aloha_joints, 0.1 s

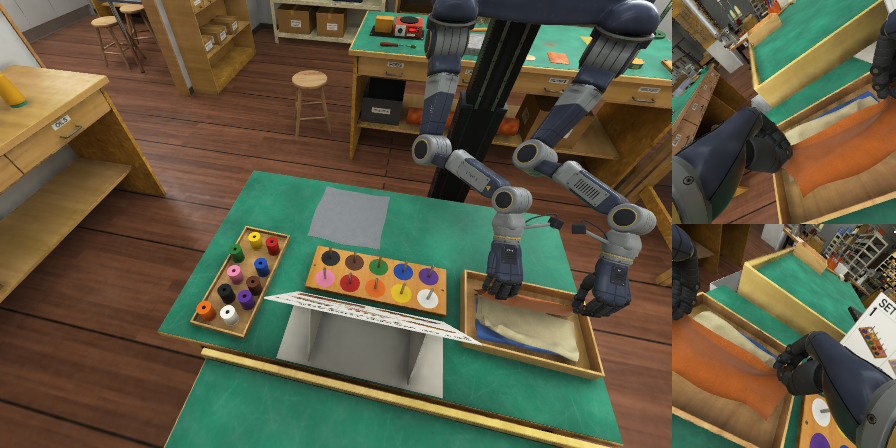R joints -10 39 -30 62 -4 -60 43, 624 30 113, 10 12 -99, 100 0 10, 0, tips 16 48 121, 25 56 126, 4 57 124, -13 51 122, -28 53 109. L joints -27 39 55 73 -6 -61 -29, 631 208 114, 10 -12 -99, -99 1 -10, 0, tips 16 -43 123, 17 -56 125, 3 -50 125, -13 -48 121, -28 -49 109. Torso joints 674. Base. Camera 1085 -312 836, -62 -13 -77, -21 98 0
[-0.479, 0.679, 0.967, 1.283, -0.102, -1.069, -0.506, 0.00, 0.016, -0.043, 0.123, 0.017, -0.056, 0.125, 0.003, -0.050, 0.125, -0.013, -0.048, 0.121, -0.028, -0.049, 0.109, -0.172, 0.680, -0.526, 1.091, -0.066, -1.041, 0.758, 0.00, 0.016, 0.048, 0.121, 0.025, 0.056, 0.126, 0.004, 0.057, 0.124, -0.013, 0.051, 0.122, -0.028, 0.053, 0.109, 0.674, 0.000, 0.000, 0.000]

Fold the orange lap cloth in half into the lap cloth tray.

[-0.437, 0.720, 0.949, 1.186, -0.130, -1.018, -0.502, 0.00, 0.020, -0.072, 0.107, 0.019, -0.037, 0.117, 0.005, -0.041, 0.120, -0.013, -0.048, 0.121, -0.028, -0.049, 0.109, -0.183, 0.724, -0.515, 0.991, -0.046, -0.982, 0.751, 0.00, 0.019, 0.071, 0.108, 0.020, 0.038, 0.118, 0.004, 0.050, 0.121, -0.013, 0.051, 0.122, -0.028, 0.054, 0.109, 0.674, 0.000, 0.000, 0.000]
